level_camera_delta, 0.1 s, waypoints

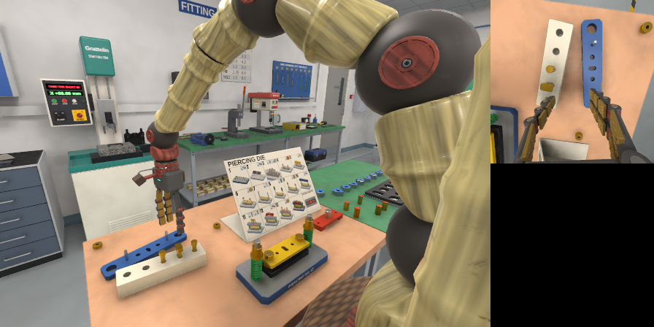R -222 381 602, 1 100 0, -73 1 68, 74. Base. Camera 496, 0 29 96, 100 -1 0

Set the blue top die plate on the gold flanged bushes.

R419529499501498502500 B501500500
